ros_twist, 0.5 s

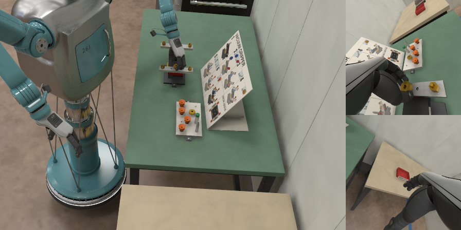R 339 -455 1153, 0 0 -100, 100 0 0, 96, tips 15 -12 123, 21 106 124, 4 106 125. L 373 302 983, 1 -1 -100, -89 46 -2, 23, tips 16 -28 124, 22 -66 125, 4 -67 125. Base. Camera 973 -1061 2198, -27 63 -72, 88 47 8

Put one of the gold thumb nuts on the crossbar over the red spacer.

right_twist: {linear: {x: 0.000, y: 0.000, z: 0.000}, angular: {x: 0.00, y: 0.00, z: 0.00}}
right_gripper: {position: 0.096}
right_thumb: {thumb_x: 0.000, thumb_y: 0.000, thumb_z: 0.000}
right_index: {index_x: 0.000, index_y: 0.000, index_z: 0.000}
right_middle: {middle_x: 0.000, middle_y: 0.000, middle_z: 0.000}
left_twist: {linear: {x: 0.000, y: 0.000, z: 0.001}, angular: {x: 0.01, y: 0.02, z: 0.73}}
left_gripper: {position: 0.033}
left_thumb: {thumb_x: 0.000, thumb_y: 0.020, thumb_z: 0.002}
left_index: {index_x: 0.000, index_y: -0.021, index_z: 0.002}
left_middle: {middle_x: 0.000, middle_y: -0.014, middle_z: 0.002}
cmd_vel: {linear: {x: 0.000, y: 0.000}, angular: {z: 0.000}}
